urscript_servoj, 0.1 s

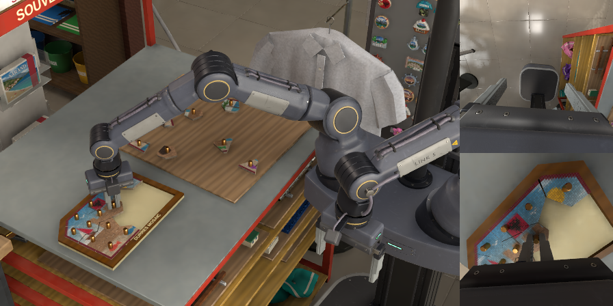R joints 27 51 -29 60 2 57 77, 468 -600 31, -5 -9 -99, -86 51 0, 10. L joints -30 28 -4 93 -17 70 34, 441 66 236, 0 0 -100, 0 -100 0, 110. Torso joints 528. Base. Camera 1308 476 1281, -60 -49 -63, -62 78 -1
servoj([0.4639, 0.8950, -0.5072, 1.0458, 0.0385, 0.9947, 1.3494]) # right
rq_move(231) # right
servoj([-0.5222, 0.4821, -0.0628, 1.6180, -0.3018, 1.2188, 0.5941]) # left
rq_move(0) # left
set_torso([0.528])
set_base([0.000, 0.000, 0.0000])

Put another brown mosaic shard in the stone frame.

rq_move(201) # right
set_base([0.000, 0.000, 0.0002])
